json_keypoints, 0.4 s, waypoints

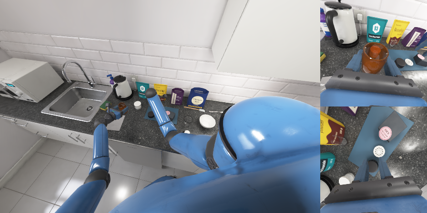R 607 -284 135, 14 -24 -96, -99 -2 -14, 31. L 717 -39 166, 60 -72 -34, -77 -64 0, 60. Base. Head -29 50. Camera 99 -37 826, 56 -31 -77, -48 -88 0
{"right": {"points": [589.3, -254.2, 249.9, 632.0, -283.1, 138.5, 581.3, -284.1, 131.1]}, "left": {"points": [644.8, 47.9, 207.1, 686.5, -64.2, 166.0, 747.9, -12.9, 166.3]}, "base": [0.0, 0.0, 0.000], "head": [-0.500, 0.872]}

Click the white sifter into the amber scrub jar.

{"right": {"points": [600.3, -294.5, 201.4, 628.8, -302.3, 82.3, 578.0, -296.3, 80.7]}, "left": {"points": [614.0, 27.4, 137.0, 643.6, -87.0, 96.1, 703.3, -50.1, 96.4]}, "base": [0.0, -0.1, 0.000]}
